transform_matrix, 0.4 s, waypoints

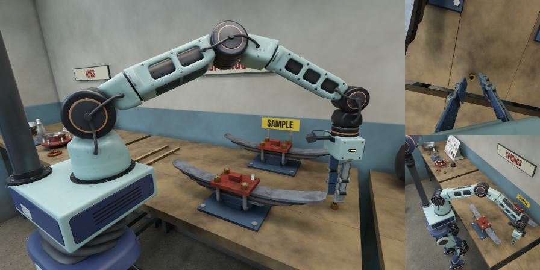R 451 -487 56, 0 1 -100, 88 48 0, 34. Base. Camera -233 -484 431, 79 54 -29, 55 -83 -6
matrix: -0.475 0.880 -0.005 0.451 0.880 0.475 0.008 -0.487 0.010 0.000 -1.000 0.056; gripper: 0.034
base: 0.000 0.000 0.000

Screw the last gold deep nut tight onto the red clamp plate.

matrix: -0.264 0.964 -0.003 0.451 0.964 0.264 0.010 -0.490 0.011 0.000 -1.000 0.033
